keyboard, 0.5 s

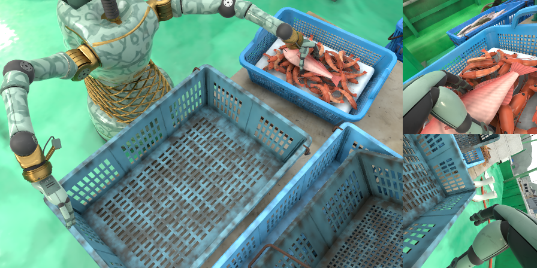R -382 868 292, -22 95 -23, 72 0 -69, 81, tips 13 -10 103, 18 89 104, 3 90 105. L 382 1032 918, 23 93 -28, -76 -1 -65, 72, tips 13 3 105, 17 -82 106, 3 -82 105. Camera 1409, -2 86 51, 100 3 0

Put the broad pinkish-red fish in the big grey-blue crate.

L> d1 f7 s2 x1 thumb 0 -2 0 index 0 2 1 middle 0 2 0
